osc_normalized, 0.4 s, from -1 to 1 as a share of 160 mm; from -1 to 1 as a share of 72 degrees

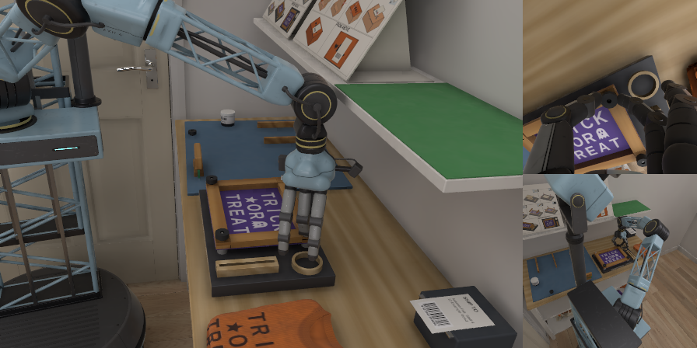R 586 628 89, 1 7 -100, 78 -62 -4, 22, tips 0 -25 175, 30 95 176, 0 21 177, -30 94 176. Base. Camera 1329 225 621, -83 32 -45, 34 94 4

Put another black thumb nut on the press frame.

[-0.003, -0.010, 0.016, 0.003, 0.034, -0.506, 0.90, 0.000, -0.017, 0.009, 0.000, 0.000, 0.000, 0.000, 0.023, 0.005, 0.000, 0.000, 0.000, 0.000, 0.000, 0.000]
